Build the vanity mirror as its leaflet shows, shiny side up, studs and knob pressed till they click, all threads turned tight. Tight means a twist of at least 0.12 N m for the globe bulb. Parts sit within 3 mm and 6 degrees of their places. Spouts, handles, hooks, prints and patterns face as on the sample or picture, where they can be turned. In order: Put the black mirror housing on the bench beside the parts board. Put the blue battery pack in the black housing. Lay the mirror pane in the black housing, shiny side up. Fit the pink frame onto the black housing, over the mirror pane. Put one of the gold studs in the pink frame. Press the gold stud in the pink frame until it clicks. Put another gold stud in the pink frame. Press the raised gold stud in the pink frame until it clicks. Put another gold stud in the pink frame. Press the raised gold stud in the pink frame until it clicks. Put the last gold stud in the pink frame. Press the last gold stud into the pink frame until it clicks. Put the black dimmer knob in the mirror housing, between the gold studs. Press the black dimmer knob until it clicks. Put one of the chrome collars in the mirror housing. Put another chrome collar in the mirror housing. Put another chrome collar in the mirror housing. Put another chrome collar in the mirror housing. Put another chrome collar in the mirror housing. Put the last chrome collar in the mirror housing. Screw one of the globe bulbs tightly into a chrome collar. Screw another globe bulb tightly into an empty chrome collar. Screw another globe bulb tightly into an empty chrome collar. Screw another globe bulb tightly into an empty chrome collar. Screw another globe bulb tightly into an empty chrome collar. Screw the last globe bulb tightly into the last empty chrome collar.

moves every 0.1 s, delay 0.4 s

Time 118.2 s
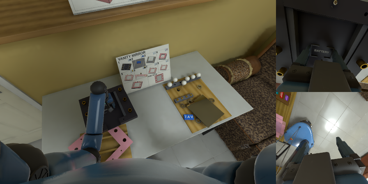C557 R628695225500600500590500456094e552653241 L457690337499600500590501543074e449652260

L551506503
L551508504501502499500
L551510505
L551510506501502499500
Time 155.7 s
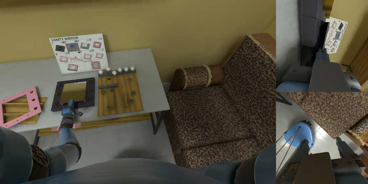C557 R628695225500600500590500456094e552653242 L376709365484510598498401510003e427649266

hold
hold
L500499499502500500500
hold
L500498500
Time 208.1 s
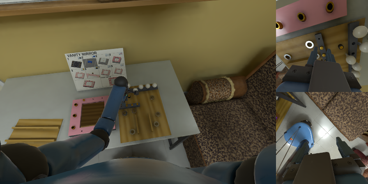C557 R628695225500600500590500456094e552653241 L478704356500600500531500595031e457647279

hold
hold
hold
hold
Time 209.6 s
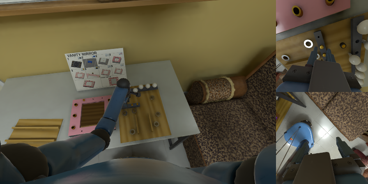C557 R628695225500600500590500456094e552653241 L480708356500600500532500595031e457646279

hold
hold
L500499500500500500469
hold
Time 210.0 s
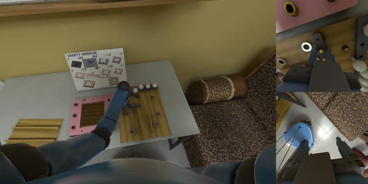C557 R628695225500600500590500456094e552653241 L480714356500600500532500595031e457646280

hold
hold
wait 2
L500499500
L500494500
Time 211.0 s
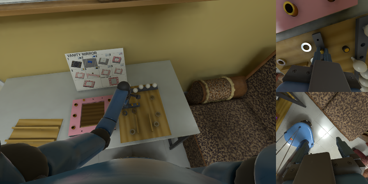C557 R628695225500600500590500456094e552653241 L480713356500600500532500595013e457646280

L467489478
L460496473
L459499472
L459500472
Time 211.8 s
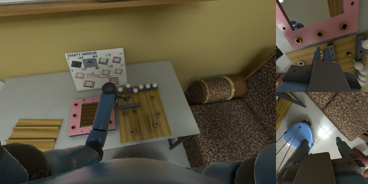C557 R628695225500600500590500456094e552653241 L460701343501600500532500595013e450651266

L459499472
L460500472
L460500473
L459500473
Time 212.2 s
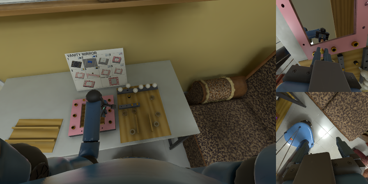C557 R628695225500600500590500456094e552653241 L439701329501600500531500595013e447653250

L460500473
L463501476
L468504480
L480508487
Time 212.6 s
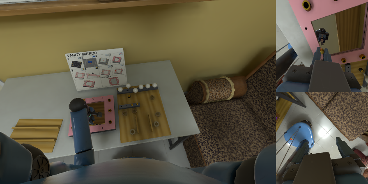C557 R628695225500600500590500456094e552653241 L424701318500600500531499595013e448654244

L492511495
L498508499
hold
hold
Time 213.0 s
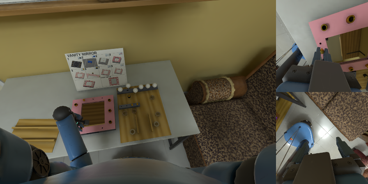C557 R628695225500600500590500456094e552653241 L409702308500600500531500595013e451653241

hold
L498503501
L497506501
L498507500500499500500
L499508500
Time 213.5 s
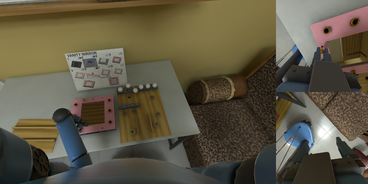C557 R628695225500600500590500456094e552653241 L408704307500600500531500595013e451653240

L500507500
L500506500
L500504500
L500501500
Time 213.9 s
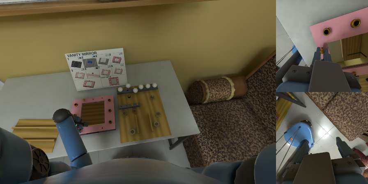C557 R628695225500600500590500456094e552653241 L407707308500600500530500595014e451653241

hold
hold
L500500500500500499513
hold
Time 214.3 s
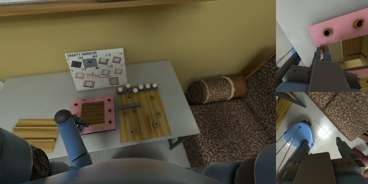C557 R628695225500600500590500456094e552653241 L407709308500600500530500595013e450653241

L500499500500500500500
hold
L500500500
hold
L500498500
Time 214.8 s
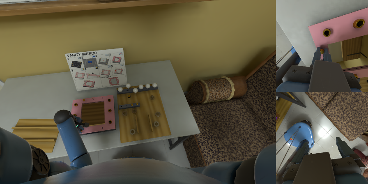C557 R628695225500600500590500456094e552653241 L407709308500600500530500595013e450653241

L500495500
L500493500
L500493500
L500495499
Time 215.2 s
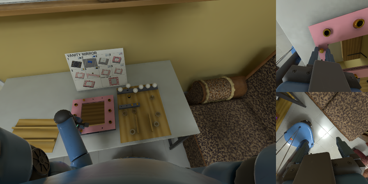C557 R628695225500600500590500456094e552653241 L407709308500600500530500595026e450653241

L500497500
L500499500
hold
L500500500500500500473
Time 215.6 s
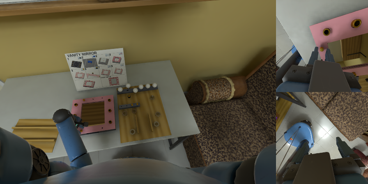C557 R628695225500600500590500456094e552653241 L407706308500600500530500595026e450653241

hold
hold
hold
hold
hold
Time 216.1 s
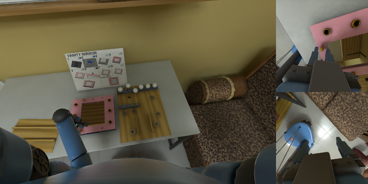C557 R628695225500600500590500456094e552653241 L407706308500600500530500595020e450653241

L500503500
L500507500
L500511499
L500512499
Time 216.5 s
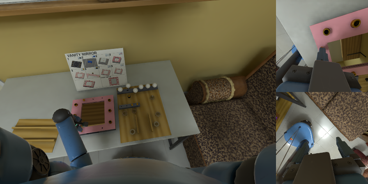C557 R628695225500600500590500456094e552653241 L407706308500600500530500595000e450653241

L500511500
L500515500
L500517500
hold
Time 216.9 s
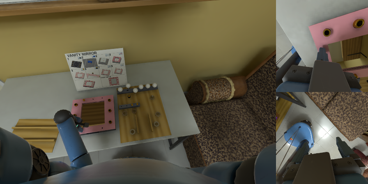C557 R628695225500600500590500456094e552653241 L407709308500600500530500595000e450653241

hold
L500511500
L500504500
L500498500
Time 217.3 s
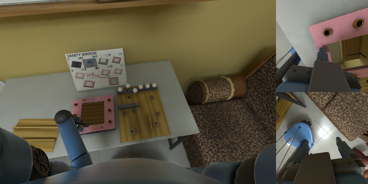C557 R628696226500600500590500456094e551654243 L406710309499600501530499595000e449653242

L500492500
L500491500
hold
hold
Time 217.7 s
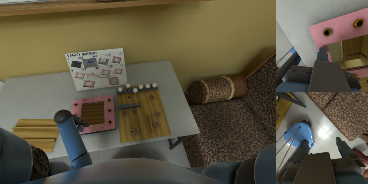C557 R628695225500600500590500456094e552653241 L407709308500600500530500595000e451653240

L500500500
L500499500
L500494501
L502488502500500500531
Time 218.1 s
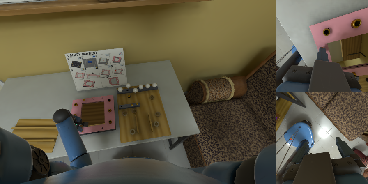C557 R628695225500600500590500456094e552653242 L407707308500600500530500595000e450653241

L512484507
L524485513500501500500
L534492520
L540498525500502500500
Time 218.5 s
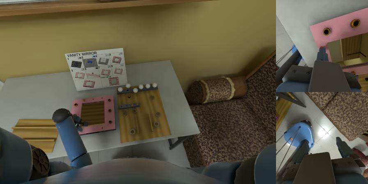C557 R628695225500600500590500456094e552653241 L407705308500600500530500595000e451653241

L543501526
L543502526500501499500
L543502526500501499500
L544501526
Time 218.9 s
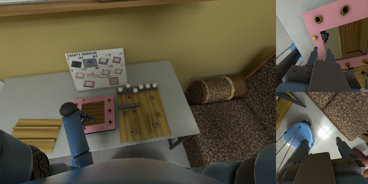C557 R628695225500600500590500456094e552653241 L421700316500600500532500595031e449653242

L544501526501502499500
L543501527
L543501527500501500500
L543501527500501500500
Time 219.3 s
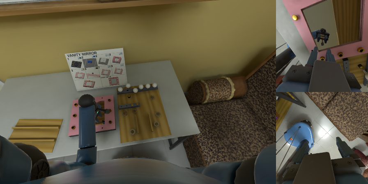C557 R628695225500600500590500456094e552653241 L441701328500600500533500594031e447653249

L543501527500502499500
L543501526
L544501526
L543501526501501500500
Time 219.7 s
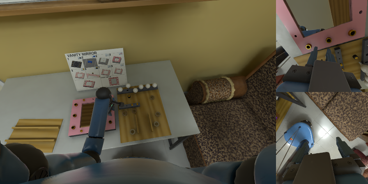C557 R628695225500600500590500456094e552653241 L460701340499600500535500594031e449652261

L539502524501502500500
L533504520
L522507513
L510509506
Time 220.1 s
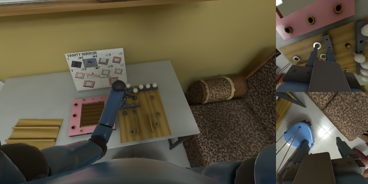C557 R628695225500600500590500456094e552653241 L479702351499600500537500593031e456648275

L503506502
L500502500
hold
hold
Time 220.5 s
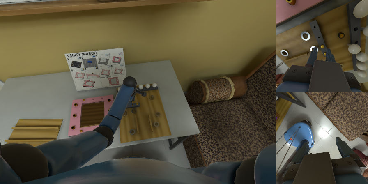C557 R628695225500600500590500456094e552653241 L489704357499600500538500593031e461645282

L499504500
L499509500
L499514499
L500517499
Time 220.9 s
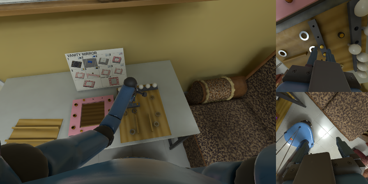C557 R628695225500600500590500456094e552653241 L490705358500600500538500593031e461645282

L500515499
L500510500
hold
L500501500
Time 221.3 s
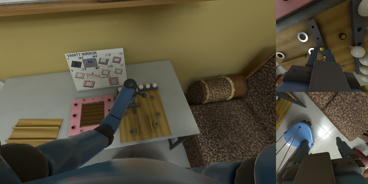C557 R628695225500600500590500456094e552653241 L489711357500600500538500593031e461644282

L500500500500501500469
hold
hold
hold
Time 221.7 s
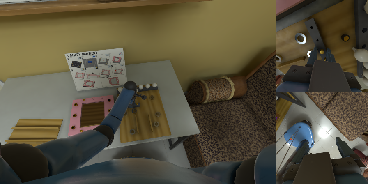C557 R628695225500600500590500456094e552653241 L489714357500600500538500593031e461644283

hold
hold
hold
hold
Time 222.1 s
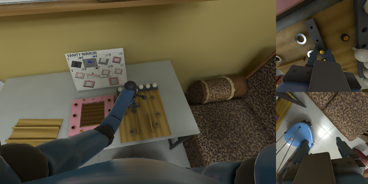C557 R628695225500600500590500456094e552653241 L489714357500600500539500592026e461644283

L500498500
L500492500
L499485500
L495474501
L488468502
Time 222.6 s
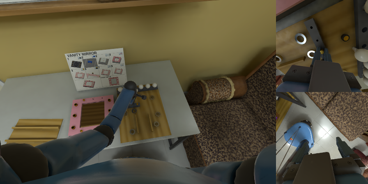C557 R628695225500600500590500456094e552653241 L489714357500600500539500592014e461644283

L472477506499501500500
L457491510
L449498512500502500500
L448500513500502500500
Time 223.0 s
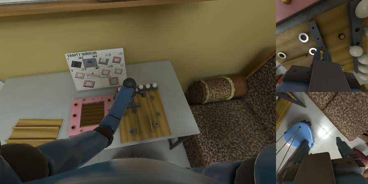C557 R628695225500600500590500456094e552653241 L487703358500600501539499592014e460645282

L448499512500502500500
L449499512
L449499511500502501500
L450499512
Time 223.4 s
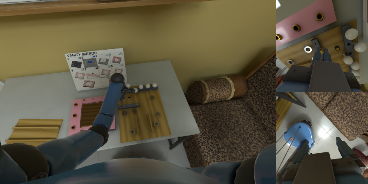C557 R628695225500600500590500456094e552653241 L466701363501600500541500591014e453645284

L453500511500501500500
L459502509500502500500
L473507506
L489512503
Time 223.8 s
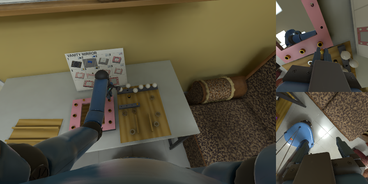C557 R628695225500600500590500456094e552653241 L443701368500600500544500590014e446643288

L498508501
hold
hold
hold
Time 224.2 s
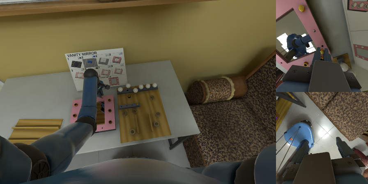C557 R628695225500600500590500456094e552653241 L431704371501600499545500589014e441641292

L501503500
L501507500
L501508500
L501507500
